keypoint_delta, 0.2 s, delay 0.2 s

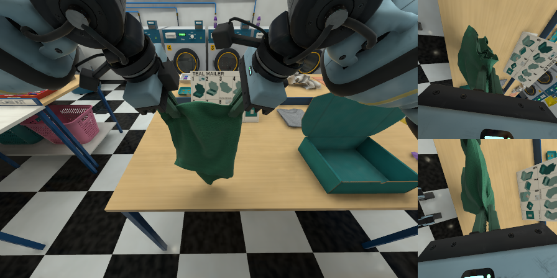R 58 167 288, -30 86 41, -1 -43 90, 7. L -80 170 290, 22 88 42, 0 -43 90, 7. Base. Head 0 42. Camera 513, 0 67 74, 100 0 0

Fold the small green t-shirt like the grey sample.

R500500500499498504499502496 L500500500499502496499498504 B495561498
